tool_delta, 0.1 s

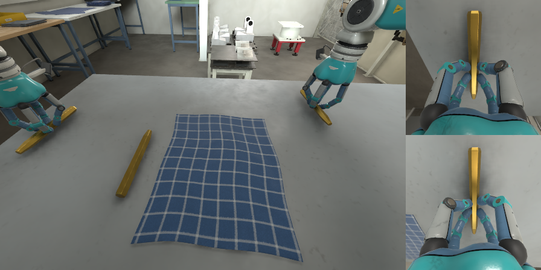R 327 261 392, -2 100 1, 69 2 -72, 14, tips 0 -11 121, 17 0 121, 0 17 122, -12 0 121. L -386 261 296, 0 100 -1, 79 1 62, 18, tips 0 17 121, 14 0 122, 0 -15 121, -17 0 122. Base. Head 6 45. Camera 1168, 0 71 71, 100 0 0

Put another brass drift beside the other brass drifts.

R499500460500500500486t500520486i470500479m500467476r530500476 L500500459500500500486t500483490i474500481m500527481r529500481 B500500500
